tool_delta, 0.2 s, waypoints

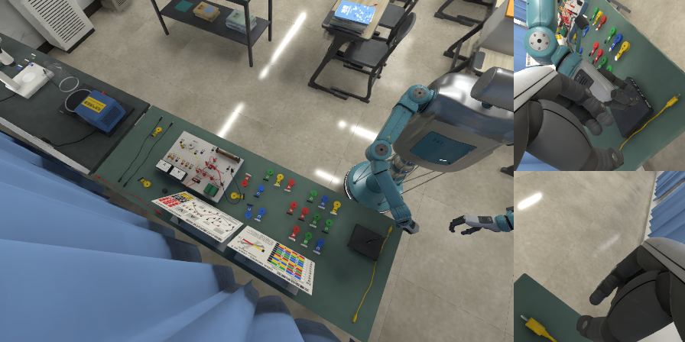R 679 1235 187, 0 100 0, 86 0 -51, 7, tips 16 31 124, 16 62 125, 6 43 74. L 830 1075 149, -13 94 -32, 92 0 -39, 26, tips 15 -27 125, 24 -67 125, 6 -67 125. Base. Camera 1378, -4 92 38, 100 5 0

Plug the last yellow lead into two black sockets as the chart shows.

R505502556500500501499t500501500i500498500m501500500 L500500501500500500499t500500500i500500500m500500500 B500500500
